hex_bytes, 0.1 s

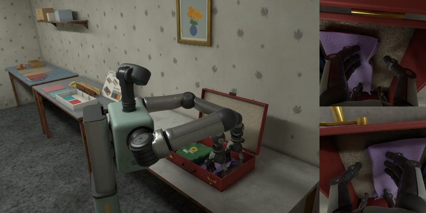R 277 910 1249, 2 100 5, -64 -3 77, 54, tips 0 -36 145, 23 38 146, 0 35 146, -23 37 147. L 392 910 1345, -6 100 -1, 63 3 -77, 58, tips 0 36 145, 23 -38 147, 0 -39 146, -23 -37 147. Base. Camera 949, -2 36 93, 100 6 0

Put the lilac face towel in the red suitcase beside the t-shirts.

7FF7F27F28197FF7FF93C8008008008008008008008008008008008007FE8137EB7E2800801930800800800800800800800800800800800800800800800
